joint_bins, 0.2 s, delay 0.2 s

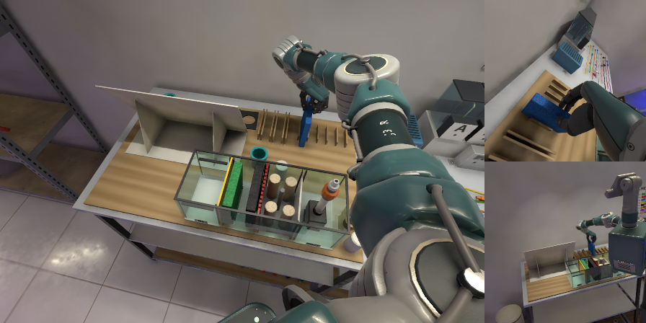R joints 79 43 -104 36 72 -92 127, 560 -541 141, 0 0 -100, -64 -77 0, 16, tips 15 29 124, 23 60 126, 6 60 125, -10 41 57, -21 41 52. Torso joints 775. Base. Head -28 54. Camera 119 -40 706, 51 -27 -82, -47 -88 0

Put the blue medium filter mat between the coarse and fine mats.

133 132 129 135 126 123 129 2 128 129 127 128 128 128 128 128 128 128 129 128 128 128 128 128 128 128 128 128 128
